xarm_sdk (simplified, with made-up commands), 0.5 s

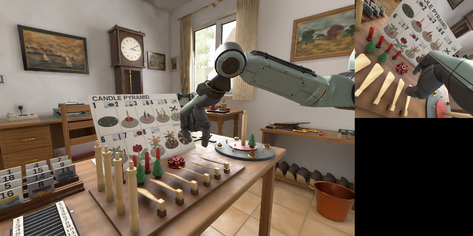R 362 482 118, 4 -14 -99, 94 33 -1, 29, tips 19 23 149, 19 89 150, 8 53 89, -14 48 79. Camera -105 724 273, 92 -35 -16, -35 -94 -1
arm.set_servo_cartesian([362.2, 482.0, 118.4, -179.5, 8.4, 109.5])
arm.set_gripper_position(214)
arm.move_thumb(19.3, 22.8, 148.7)
arm.move_index(19.3, 89.2, 150.4)
arm.move_middle(8.1, 52.7, 89.3)
arm.move_ring(-13.6, 48.3, 79.3)

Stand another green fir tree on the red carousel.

arm.set_servo_cartesian([355.0, 558.5, 118.1, -180.0, 14.7, 130.0])
arm.move_thumb(19.4, 22.6, 148.7)
arm.move_index(19.1, 89.3, 150.3)
arm.move_middle(8.1, 52.8, 88.8)
arm.move_ring(-13.6, 48.3, 79.4)
